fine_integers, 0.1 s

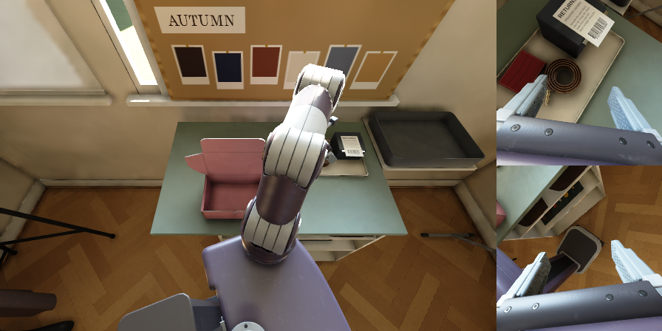R 316 -180 1094, 8 42 -90, 67 -69 -26, 94. L 446 463 932, 59 1 -81, 5 -100 3, 94. Base. Head 70 57. Camera -35 68 1635, 19 52 -84, 94 -34 0
31575,-18027,109431,-25691,-9706,-3294,9400,44643,46268,93167,29744,845,9723,9400,0,0,0,12221,9876

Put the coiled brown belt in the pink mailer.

31585,-18022,109414,-25689,-9709,-3299,9400,45469,48448,90304,29872,1502,10568,9400,-3,1,0,12201,9874
